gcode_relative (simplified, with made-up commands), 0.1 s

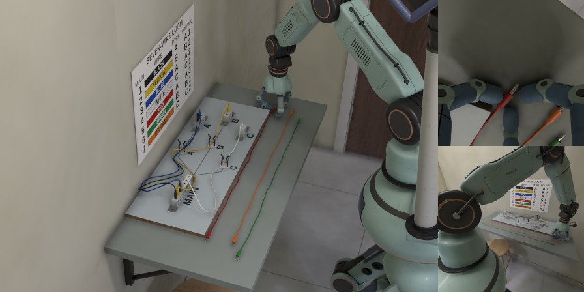R 420 -349 -1, 0 0 -100, -100 0 0, 21, tips 0 -18 132, 16 9 132, -16 9 132. Base. Camera -9 1444 1254, 26 -75 -61, -94 -34 2

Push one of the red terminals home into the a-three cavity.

G91 G1 X0.0 Y0.0 Z0.0 A0.0 B0.0 C0.0 S20.0
